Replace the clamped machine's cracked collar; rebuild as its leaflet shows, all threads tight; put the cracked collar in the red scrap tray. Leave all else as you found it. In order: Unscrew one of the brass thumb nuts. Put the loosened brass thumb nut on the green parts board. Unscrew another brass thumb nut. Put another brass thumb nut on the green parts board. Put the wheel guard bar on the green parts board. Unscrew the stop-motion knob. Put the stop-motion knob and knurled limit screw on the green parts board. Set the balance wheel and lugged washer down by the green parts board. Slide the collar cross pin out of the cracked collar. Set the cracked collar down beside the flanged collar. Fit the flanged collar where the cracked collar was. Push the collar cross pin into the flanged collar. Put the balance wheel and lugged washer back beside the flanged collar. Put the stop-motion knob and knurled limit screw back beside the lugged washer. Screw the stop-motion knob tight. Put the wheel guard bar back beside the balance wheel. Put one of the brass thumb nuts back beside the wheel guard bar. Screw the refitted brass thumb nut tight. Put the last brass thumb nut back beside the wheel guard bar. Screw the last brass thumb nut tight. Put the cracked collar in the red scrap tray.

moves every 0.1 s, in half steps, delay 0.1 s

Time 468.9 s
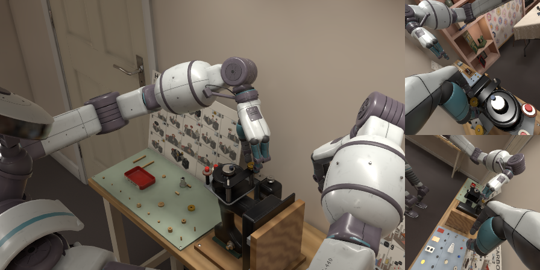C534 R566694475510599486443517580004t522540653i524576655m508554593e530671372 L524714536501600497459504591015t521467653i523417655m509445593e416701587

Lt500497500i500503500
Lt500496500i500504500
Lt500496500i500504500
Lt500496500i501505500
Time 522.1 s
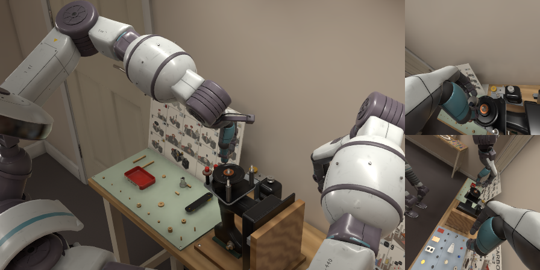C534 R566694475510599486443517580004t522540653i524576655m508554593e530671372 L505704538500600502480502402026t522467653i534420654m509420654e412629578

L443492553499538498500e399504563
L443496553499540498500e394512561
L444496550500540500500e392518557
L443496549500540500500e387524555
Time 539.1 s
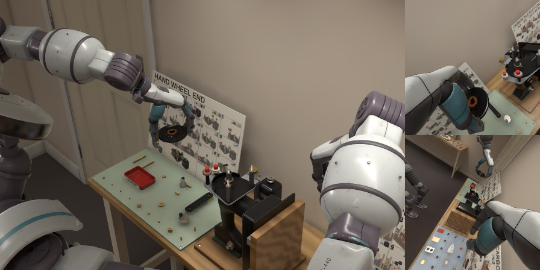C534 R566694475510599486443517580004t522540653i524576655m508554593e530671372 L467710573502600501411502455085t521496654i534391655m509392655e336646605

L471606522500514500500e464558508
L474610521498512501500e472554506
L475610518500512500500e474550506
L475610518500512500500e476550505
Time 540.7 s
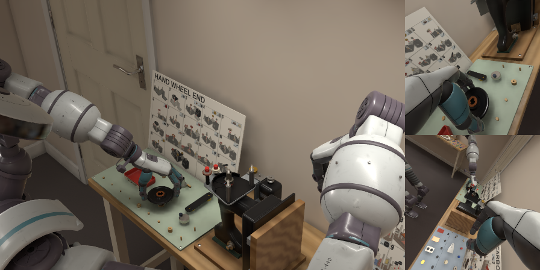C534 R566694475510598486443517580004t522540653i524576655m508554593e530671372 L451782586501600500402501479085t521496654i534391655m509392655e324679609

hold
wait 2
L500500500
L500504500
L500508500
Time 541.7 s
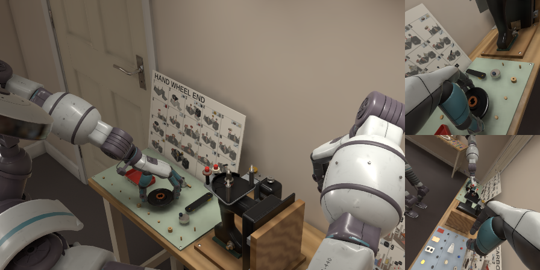C534 R566694475510599486443517580004t522540653i524576655m508554593e530671372 L451784586501600500402501478085t521496654i534391655m509392655e324681609

L499510498499500498500
L498508501
L499508503
L500498500
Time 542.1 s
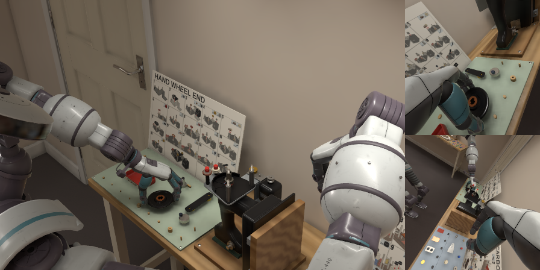C534 R566694475510599486443517580004t522540653i524576655m508554593e530671372 L451786586502600500402502478085t521496654i534391655m509392655e324682609

hold
hold
hold
hold
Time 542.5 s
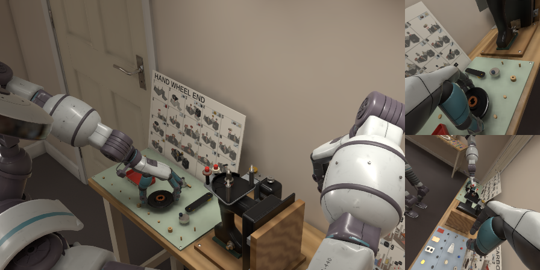C534 R566694475510599486443517580004t522540653i524576655m508554593e530671372 L451786586501600500402501478085t521496654i534391655m509392655e324682609

hold
L500500500t500486500i499507500m500506499
Lt500498500i500501500m500501500
Lt500501500i500499500m500499500
hold
Lt500500501i500499500m500499500
Lt500500501i500499500m500499500
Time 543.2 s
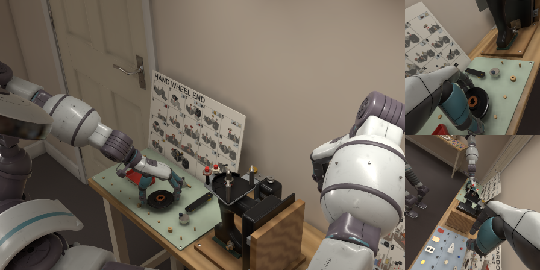C534 R566694475510599486443517580004t522540653i524576655m508554593e530671372 L451786586502600500402501478089t521499654i534389655m509389655e324682609

Lt500503500i500496500m500496500
Lt500508499i500491500m500489500
Lt500508499i500491500m500489500
Li500494500
Lt500501500
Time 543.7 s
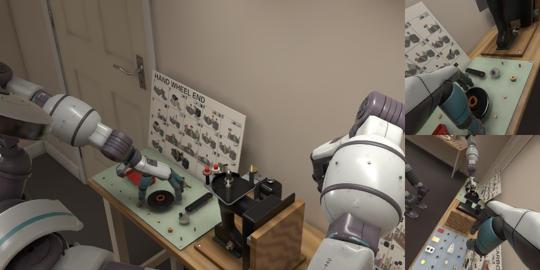C534 R566694475510599486443517580004t522540653i524576655m508554593e530671372 L451786586502600500402502478105t521505653i534380655m509380655e324682609

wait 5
L500502500
hold
hold
hold
L500480500
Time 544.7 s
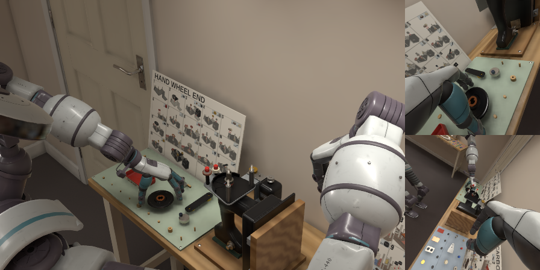C534 R566694475510599486443517580004t522540653i524576655m508554593e530671372 L451786586502600500402502478108t521507653i534378655m509378655e324682609

L502458499t501498500i500501500m500501500
L505432496502498499500t501495500i500504500m500505500
L507418492502496499500t500492500i500507500m500508500e488468497
L512404488501494497500t500490500i500509500m500510500e488462497
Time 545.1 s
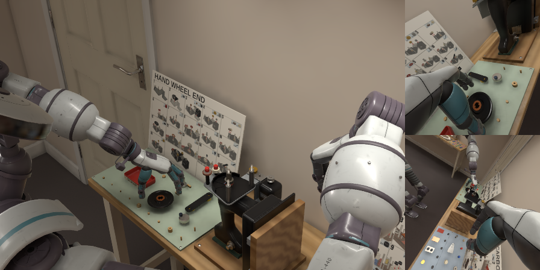C534 R566694475510599486443517580004t522540653i524576655m508554593e530671372 L451776585502600501403502477101t521503653i534381655m509381655e322680608

L516396486501492497500t500490500i500510500m500511500e492458497
L518394483503490496500t500489500i500510500m500511500e499458498
L520392482503490496500t500489500i500510500m500511500
L520396482503490496500t500490500i500510500m500511500
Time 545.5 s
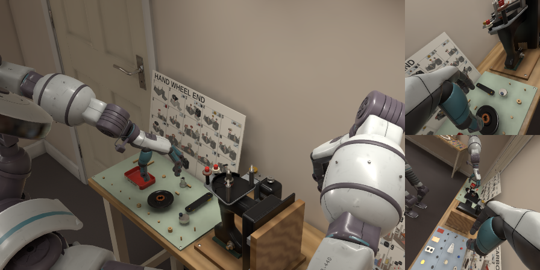C534 R566694475510599486443517580004t522540653i524576655m508554593e530671372 L454755582505600502404505472075t521490653i534394655m509395655e320671608

L522390481503490496500t500491500i500511500m500511500e514460498
L522394481503490496500t500491500i500511500m500505500e514450498
L522392481503490496500t500493500i500505500m500505500
L521398479501490497500t500498500i500503500m500504500
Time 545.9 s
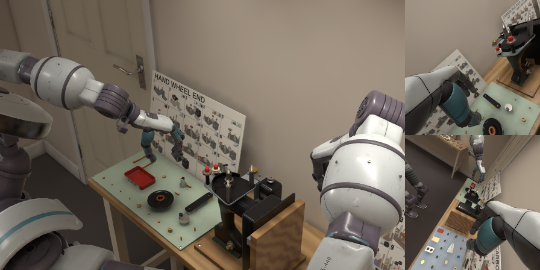C534 R566694475510599486443517580004t522540653i524576655m508554593e530671372 L459733579508600504407509465051t521478653i534407655m509406655e322663607

L527390478502488495500t500502500m500501500e529450495
L532402470503488496500t500495499i499504499m500503499e542440496
L543410460505488496500t500499500i500501500m500501500e562440495
L556428445504486494500t500497500i500502500m500502500e585442493
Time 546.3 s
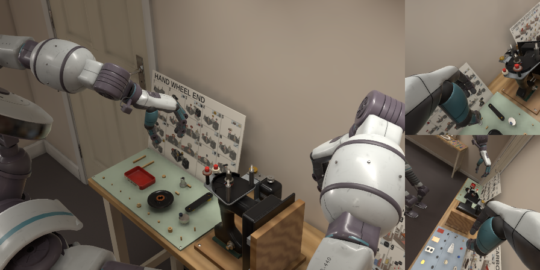C534 R566694475510598486443517580004t522540653i524576655m508554593e530671372 L465712573511599506410512457045t521475653i533410655m509409654e328653606

L567444436506482493500t500500501i500499500m500499500e606440490
L574468428506482493500t500499500e626446485
L577486424504482494500e634454479
L576496427504484494500e632466476
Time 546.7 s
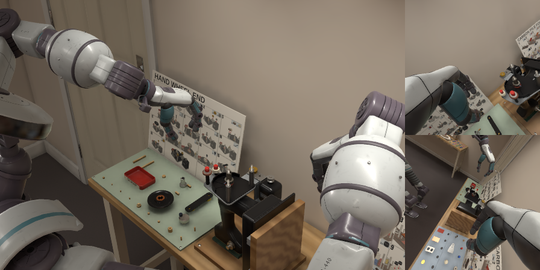C534 R566694475510598486443517580004t522540653i524576655m508554593e530671372 L479702560515598511417518447044t521474654i533410655m509409654e349641604

L571502429504486494500t500501500e627472469
L563504437504488494500e613478467
L555506443504488494500e599482467
L547504454504490494500e584488467
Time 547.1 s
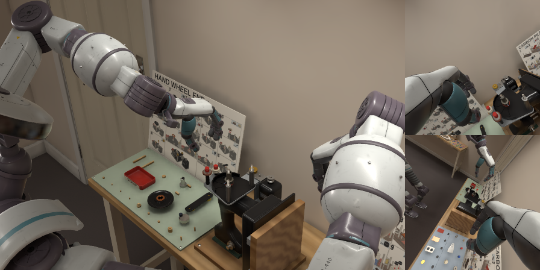C534 R566694475510598486443517580004t522540653i524576655m508554593e530671372 L493702547517597514424522440045t521475653i533410655m509409654e375635599

L541502461502492495500e568490470
L532502470501494497500
L524502476501496497500
L512500488
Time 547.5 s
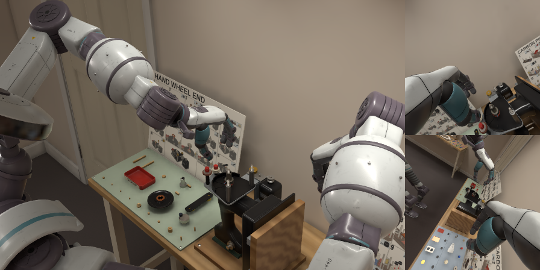C534 R566694475510598486443517580004t522540653i524576655m508554593e530671372 L501702539519597517428525436045t521475653i533410655m509409654e390633593

L505500496
hold
hold
hold
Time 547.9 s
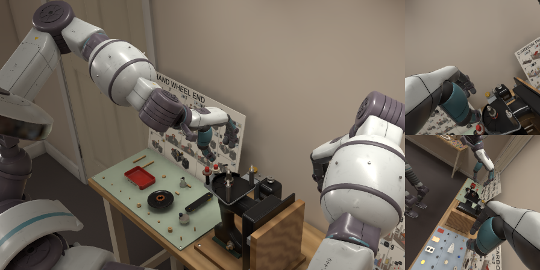C534 R566694475510599486443517580004t522540653i524576655m508554593e530671372 L502702538520597517428526435045t521475653i533410655m509409654e392633591

hold
L507518497500498500500
L514538493
L522556490e537524494
L524562491e540524490
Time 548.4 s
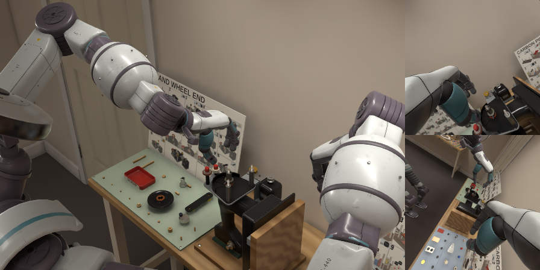C534 R566694475510598486443517580004t522540653i524576655m508554593e530671372 L504706537520597517429526435045t521475653i533410655m509409654e395635591

L518562492
L510556493
L504546498
L500538500
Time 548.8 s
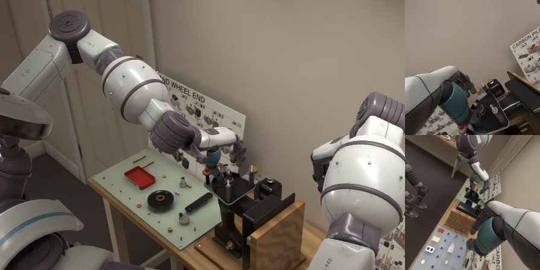C534 R566694475510599486443517580004t522540653i524576655m508554593e530671372 L508718536519597517429526435045t521475653i533410655m509409654e402641590

L500530500e510512498
L500522500
L500510500
hold
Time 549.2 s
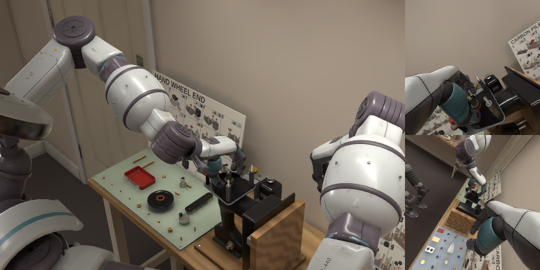C534 R566694475510598486443517580004t522540653i524576655m508554593e530671372 L508725536519597517429526435045t521475653i533410655m509409654e404644590

hold
L500500500
L503500501
L506500504
L507500506
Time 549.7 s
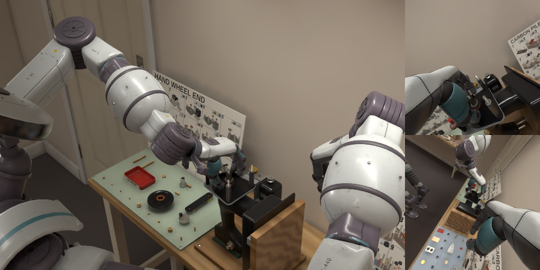C534 R566694475510599486443517580004t522540653i524576655m508554593e530671372 L508725536520597517429526435045t521475653i533410655m509409654e404645590

L505500506
L505500506
L507500506
L507500506
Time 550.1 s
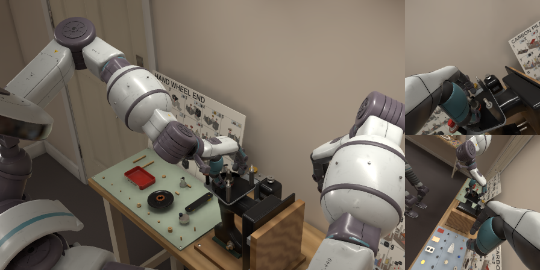C534 R566694475510599486443517580004t522540653i524576655m508554593e530671372 L509725537519597517429526435045t521475653i533410655m509409654e404645591

L506500504t500499500
hold
hold
Lt501496499
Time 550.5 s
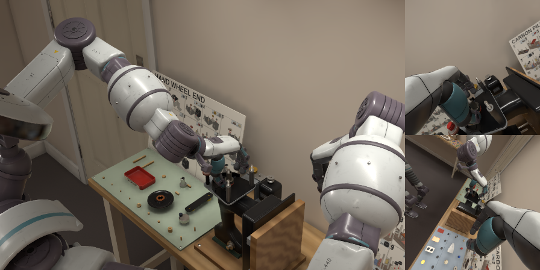C534 R566694475510599486443517580004t522540653i524576655m508554593e530671372 L510725538519597517429526435048t521477654i533410655m509409654e404646591

hold
R499502503 L501500502t501495499
R486504518 L494498496
R470508536503502501500 L489492490t500498500i500501500m500501500
R456512556504502503500 L489474492t500501500i500505500m500505500e494480496
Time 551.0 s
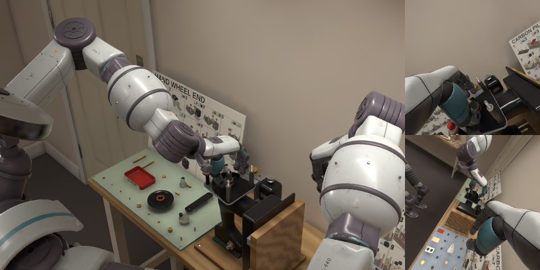C534 R565694476510599486443517580004t522540653i524575655m508554593e531671373 L510725537519597517429526435046t521476653i533410655m509409654e404646591

R445514567504502505500 L494452496i500508500m500508500e487466495
R438516575506502504500 L496426500501500502500m500510500e478454495
R434518577506504504500 L489412505501502502500i500505500m500505500e463454502
R432518580506504504500 L471416522496512506500t500499500i500501500m500501500e428464520
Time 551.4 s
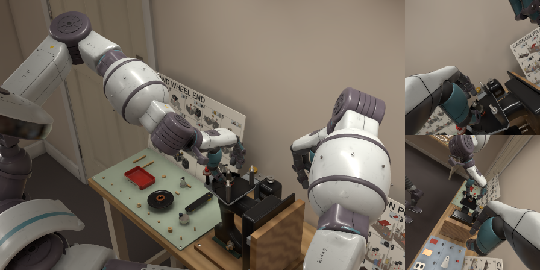C534 R555697489508599488444514582004t522540653i524576655m508554593e532672378 L508716536519597517429526435039t521476653i533417655m509417654e401640590

R432518580506504504500 L450436543493522512500t500493499i500503499m500501499e391478540
R431518583506504504500e510504540 L431458561490530516500t500498500i500501500m500501500e369500550
R431516583508504503500e511504541 L425468566490534516500t500497500i500502500m500502500e362512549
R432516582509504505500e510502544 L429474562489532514500t500495501e370514539
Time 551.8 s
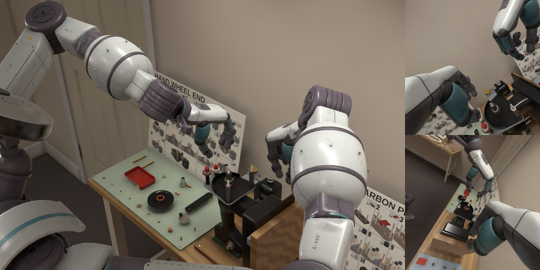C534 R541701506505599491446510584004t522540653i524576655m508554593e534673386 L499702543514598512419518444033t521473652i533420654m509419654e382635596

R434518577507502506500e509506549 L437478554491528513500t500491500e388522530
R443518571506502504500e508506549 L449482546493524512500t500495500e408518521
R447516567506502504500e507504548 L455484541493520512500t500495500
R451514560506504504500 L463486535493516510500t500494498i500503499m500503499
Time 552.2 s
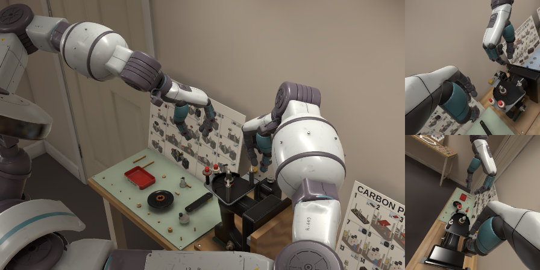C534 R527704522503600495447505585004t522540653i524576655m508554593e536673396 L485697554507600504408508461025t521466653i533421654m509420654e359638603

R456512552 L471490527494514507500t500500501i500500501m500500501
R463510544505502502500 L484494514t500501500i500499500m500499500
R470508536 Lt501492498i500503499m500503499
R478506528 Lt500499500i500499500m501500500
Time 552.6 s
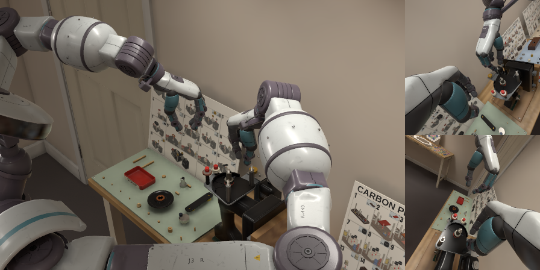C534 R518707534501600498449502586004t522540653i524576655m508554593e537674405 L479695559502600500405502470023t521464653i533421655m509421654e350641604

R483504521503502501500 Li500499501m500499501
R490504511 Li500498501
L498500501
hold
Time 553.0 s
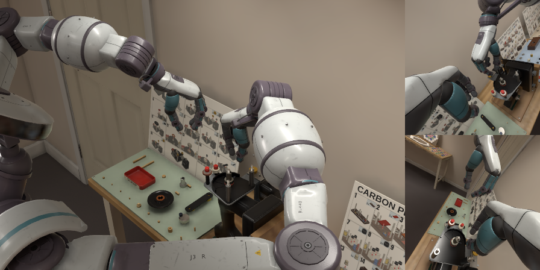C534 R514708538500600500450501587004t522540653i524576655m508554593e538675408 L479695559502600500405502470021t521463653i533421655m509421655e350641604

hold
R500500500
hold
hold
R496522502497500499500e500498504
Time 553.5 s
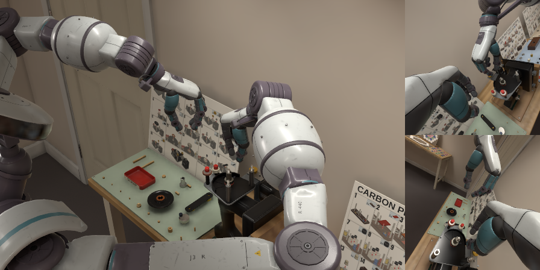C534 R514708538500600500450500587004t522540653i524576655m508554593e538675408 L479695559502600500405502470022t521463653i533421655m509421655e350641604

R495544503494498496500e501504511
R495560504494498496500e501512511
R497562504495500498500
R498554501
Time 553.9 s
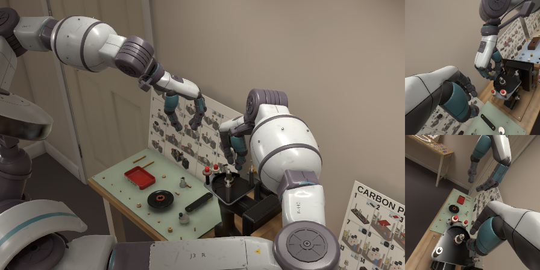C534 R514717539502600496449504586004t522540653i524576655m508554593e538676410 L479695559502600500405502470022t521463653i533421655m509421655e350641604

R499546498
R499534498
R500524500
R500512500
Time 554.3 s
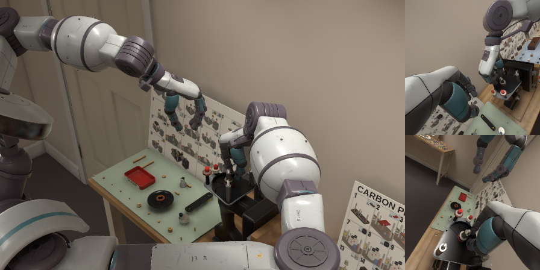C534 R513726539502600495450505586004t522540653i524576655m508554593e538681410 L479695559502600500405502470022t521463653i533421655m509421655e350641604

hold
R500500500
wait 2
R500504500
R500508500
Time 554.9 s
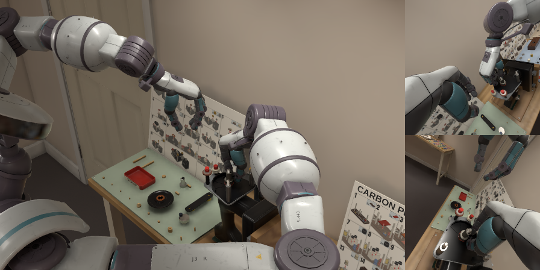C534 R513727539502600496450505586004t522540653i524576655m508554593e538681410 L479695559502600500405502470022t521463653i533421655m509421655e350641604

R500510500
R500510500
R500510500
R500500500
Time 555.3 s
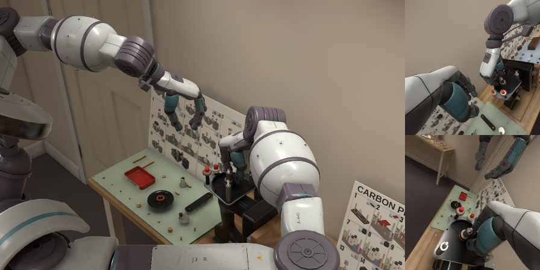C534 R513728539502600496450505586004t522540653i524575655m508554593e538682410 L479695559502600500405502470022t521463653i533421655m509421655e350640604

hold
hold
hold
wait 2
R499498498
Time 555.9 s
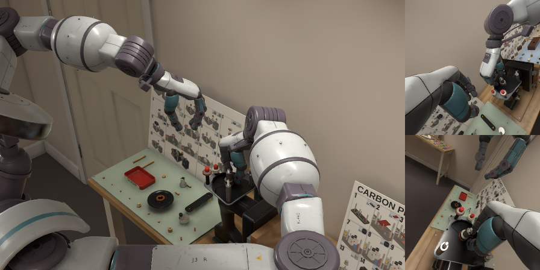C534 R513728539502600496450505586004t522540653i524575655m508554593e538682410 L479695559502600500405502470022t521463653i533421655m509421655e350641604

R498496496t500501500i500499500
R498496496t500504500i501496500
hold
Rt499504500i500495500
Rt500504500i500496500
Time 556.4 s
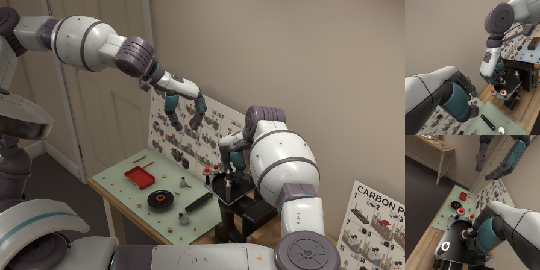C534 R513727538502600496450505586000t522543653i525572655m508554593e538682409 L479695559502600500405502470022t521463653i533421655m509421655e350641604

Rt500504500i500495500
Rt500504500i501495500
Rt500502500i500497500
Rt501503499i501497499m500500499
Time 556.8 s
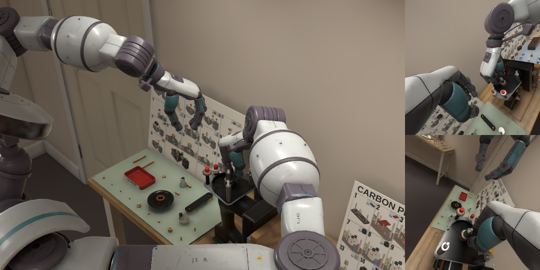C534 R513727538502600496450505586000t521547653i525568656m508554593e538682409 L479695559502600500405502470022t521463653i533421655m509421655e350641604

Rt501505498i501494498m500499496
hold
Rt501507498i501494498m500500496
Rm500500496
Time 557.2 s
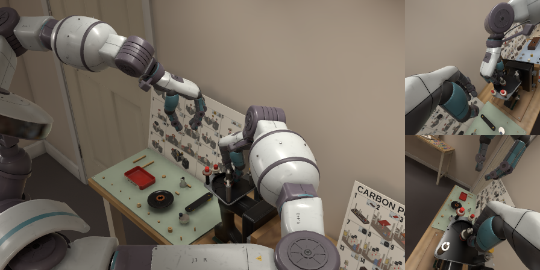C534 R513727538502600495450505586000t521547653i525567655m508554590e538682409 L479695559502600500405502470022t521463653i533421655m509421655e350641604

Rm500500496
Rt501506499m500500496
hold
R501498502m500500497
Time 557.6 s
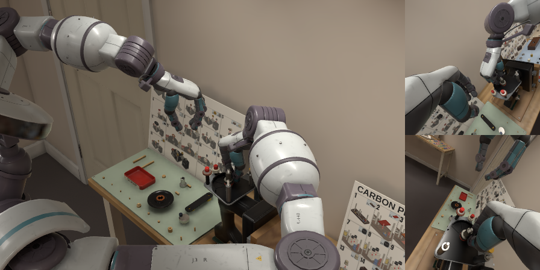C534 R513727538502600496450505586000t521548653i525567655m509554585e538682409 L479695559502600500405502470022t521463653i533421655m509421655e350641604

R504498503
R504498505t501506498m500501498
R507498506
R508498507
